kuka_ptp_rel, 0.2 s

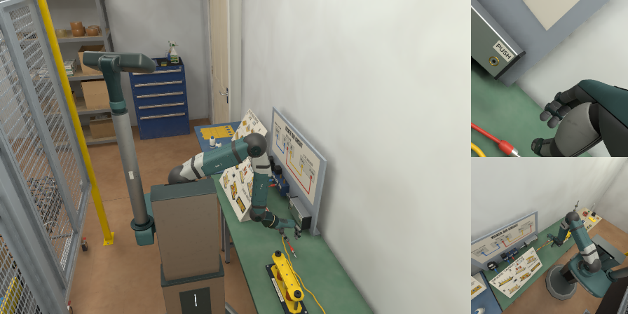R joints 101 56 126 -58 -8, -21 -489 99, -14 -29 -95, -6 -95 30, 26, tips 15 26 124, 24 67 125, 7 67 125. Torso joints 800. Base. Camera -1068 7 1234, 84 -18 -52, -21 -98 0

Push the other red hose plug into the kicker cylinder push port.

PTP_REL {A1 -0.01, A2 1.72, A3 -5.11, A4 10.06, A5 0.22}
GRIP(25.9)
